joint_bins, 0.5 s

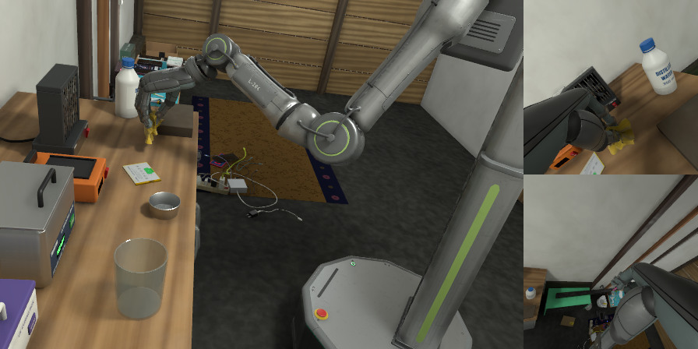R joints 132 14 22 15 -114 20, 673 -22 1725, 0 0 -100, 100 0 0, 114, tips 18 -13 147, 25 124 148, 5 125 149, -15 125 145, -33 123 122. L joints 14 25 98 -3 -72 38, 671 475 884, 16 10 -98, -84 -51 -19, 0, tips 20 -48 149, 27 -64 150, 4 -58 150, -15 -57 145, -32 -59 130. Torso joints 841. Camera -11 1275 1365, 36 -79 -50, -85 -49 17

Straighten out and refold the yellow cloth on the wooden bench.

128 128 128 128 128 128 255 128 128 128 128 128 128 128 128 128 128 128 128 128 128 128 124 126 123 104 155 140 0 128 128 128 128 128 128 128 128 128 128 128 128 128 128 128 128
